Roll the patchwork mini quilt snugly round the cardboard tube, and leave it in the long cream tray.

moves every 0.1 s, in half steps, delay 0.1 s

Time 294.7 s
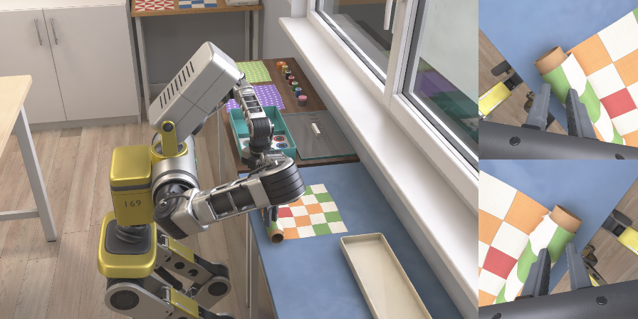C533 R521750546500600500439500421022e520666480 L515750593501600500579499439022e493691662

R548504506e506508510 L548504506
R544506505 L544506507
R534504505 L534504505
R520506503 L520506503
L508506502
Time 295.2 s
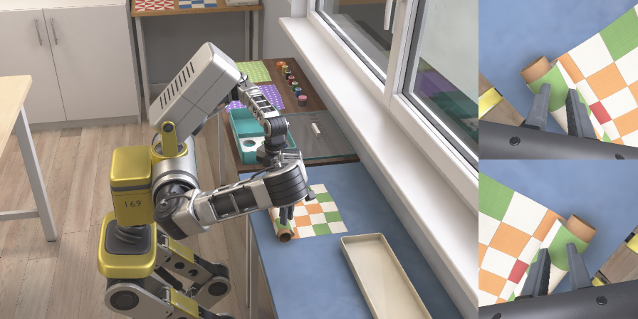C533 R532750548500600500439500421022e522668482 L526750595500600500579500439022e495691660

hold
hold
L496494499500500500506
L488482499
L468484496
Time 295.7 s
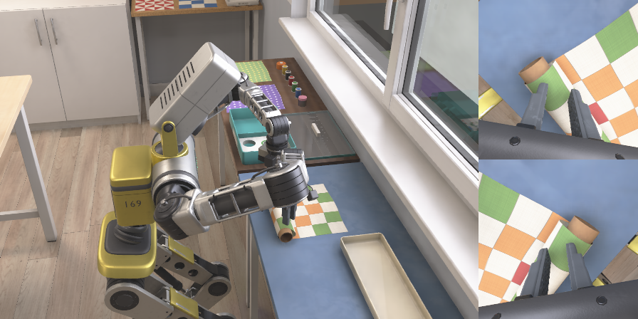C533 R533750548500600500439500421022e522668482 L525748594500600500579500439028e495691660

R498504499500500500506 L450496493
R496494499 L460512494
R488486497 L482520497e497500503
R468484496 L494516498
R448496493
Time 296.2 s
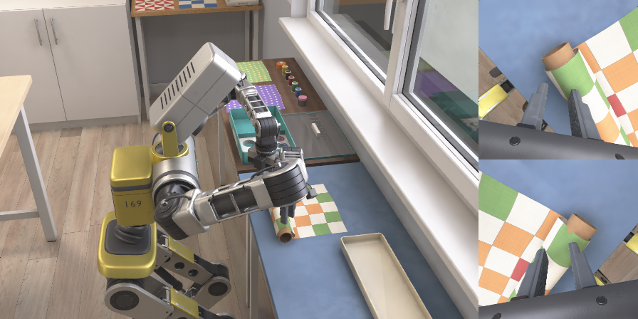C533 R529747548500600500439500421028e521667481 L517750593501600500579499439028e493690662

R460512494
R484520498 L502504501
R506516502 L512504503
R522506504 L522504504
R538504504e507506506 L538504506
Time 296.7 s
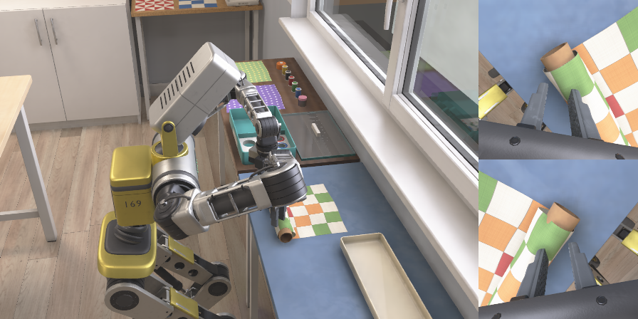C533 R526750547500600500439500421028e521667481 L520750594501600500579499439027e494690661

R550506505 L550504507
R556508506 L558506509
R556504508 L558504509
R552506507 L552504507
R542506505 L542504507
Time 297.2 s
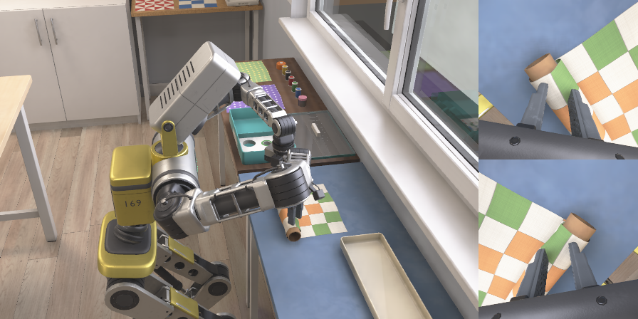C533 R541749549500600500439500421028e523670483 L534749596500600500579500439028e497691658

R526508503 L524506504
hold
R500506500 L502504501
hold
L500502500500500500504
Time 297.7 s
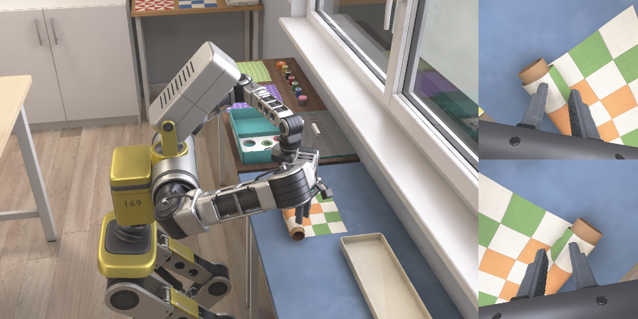C533 R543750549500600500439500421028e524671484 L537750596500600500579500439028e498692657

L496490501
L488480499
L466484495
R500504500500500500503 L446498492
R496494501 L458514495
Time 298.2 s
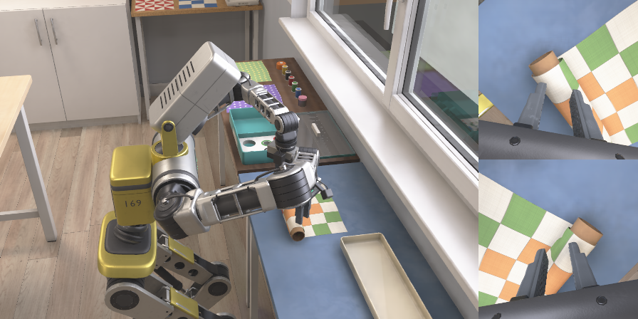C533 R543749549500600500439500421031e524671484 L530747595501600500579500439031e496690659

R488484499 L482522497
R462484494 L496516499
R440494491e483476485
R452512494 Le501496498
R482522499
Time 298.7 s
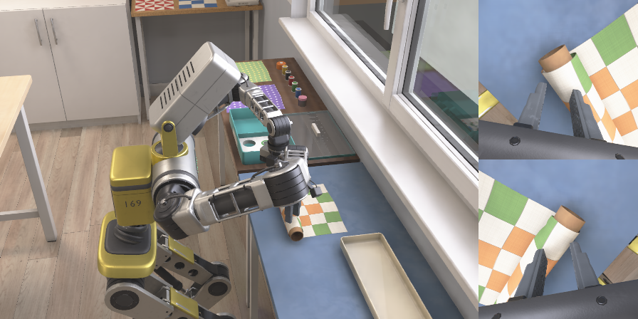C533 R533749548500600500439500421031e521667482 L527749595501600500579499439031e495691660

R506516502 L510506501
R522506502 L524506504
R540506504 L540504504
R552504505 L552502505
R561506505 L560504507
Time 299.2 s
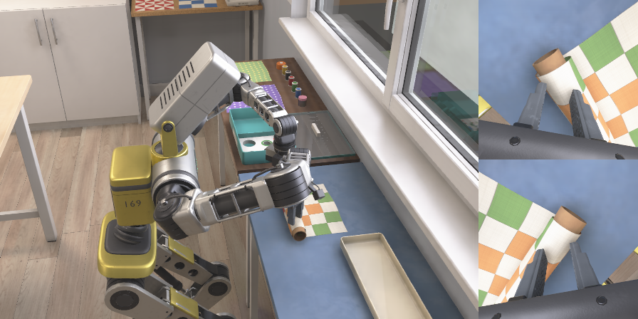C533 R540749549500600500439500421031e523670483 L535750596501600500579499439032e498692658

R560506507500500500500 L562504508
R554506506 L556506506
R544504505 L544502505
R526506503 L526506503
R510506501
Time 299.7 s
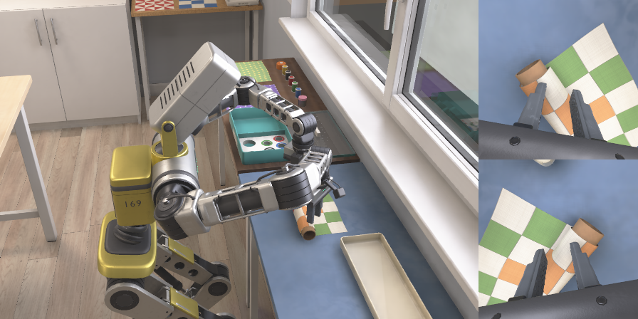C533 R553750550500600500439500421031e526674487 L547750597500600500579500439031e502693653

hold
hold
L496490499
L486480498
L458484493e483486518
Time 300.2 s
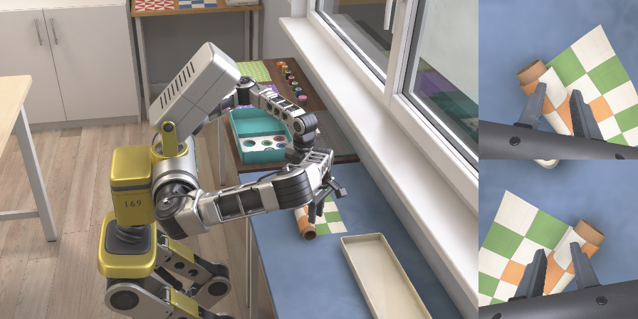C533 R553750550500600500439500421031e526674487 L546748597500600500579500439031e501692654

R500502500 L436498492e480490522
R496492499 L452512494e485498517
R486482498 L480520497
R458484493e488476484 L494516498
R434496491e485474479
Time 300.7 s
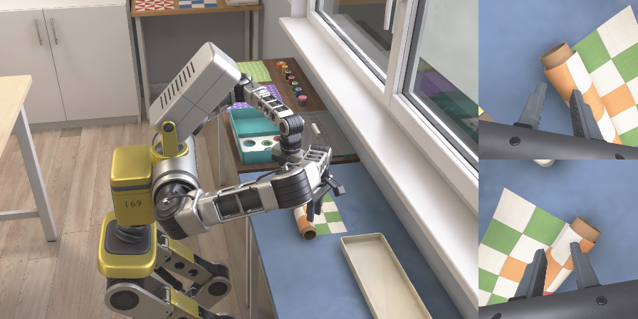C533 R548747550500600500439500421031e524671485 L537750596501600500579499439031e498691657

R448512493e491488487
R480522497 L502504501
R506516500 L512504501
R522506502 L524504502
R540506504 L540504504
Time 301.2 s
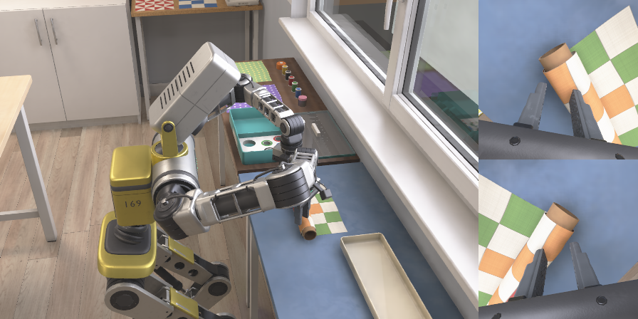C533 R544749549501600500439501421031e524671484 L539749596501600500579499439031e499691656

R554506506 L554504506
R561508505 L560504507
R561506505 L560502507
R552506505 L556504506
R545506503 L546504506
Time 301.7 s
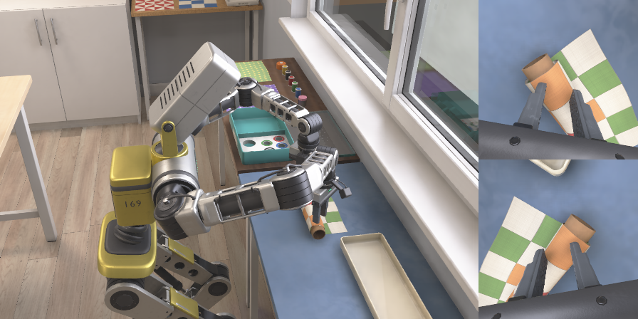C533 R558749551500600500439500421031e527676489 L554749597500600500579500439031e504693650

R526508503 L526504503
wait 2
L502504501
hold
L502502501
L498492499
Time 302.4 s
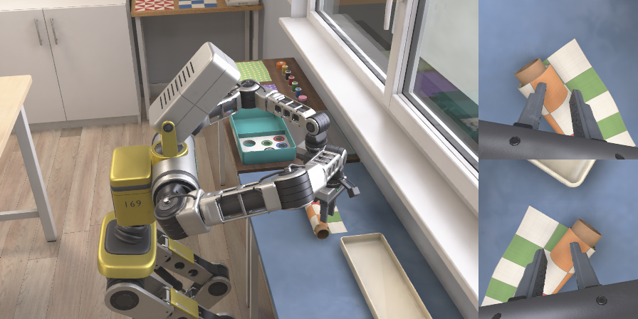C533 R562749551500600500439500421031e527677490 L557749598500600500579500439031e505693648

L488482499e492484508
L461484498e482482522
R500504500 L437496494
R496494499 L452512496
R488484499 L480520497
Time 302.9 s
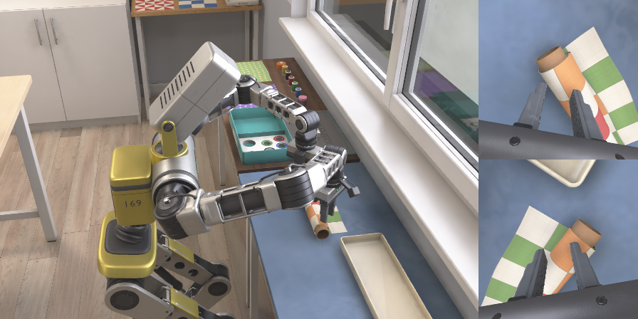C533 R561749551500600500439500421031e527677490 L547748597501600500579499439031e501691653

R461486498e488474484 L494516498
R437496494 L498506499
R452512494
R482520497 L502504501
R506516502 L512502501
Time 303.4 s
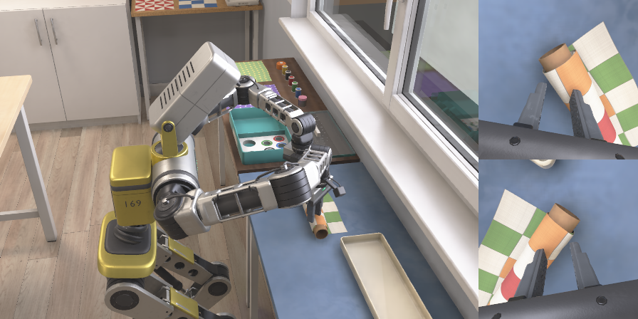C533 R552749550501600500439500421031e525673486 L547749597501600500579499439031e501692654

R522506504 L524502502
R540506504 L540504504
R552506505 L552504505
R560506507 L560504507
R560504507 L562500508
